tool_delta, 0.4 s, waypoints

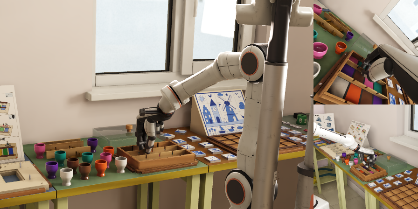R -16 558 1723, -4 99 14, -47 -14 87, 2, tips 21 56 176, 34 79 178, 9 79 178, -14 61 79, -31 59 72. Base. Camera 1382, 1 22 98, 100 -4 0

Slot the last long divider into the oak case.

R499503480500500500519t500489501i500509500m500509500r500498505l501498505 B500500500
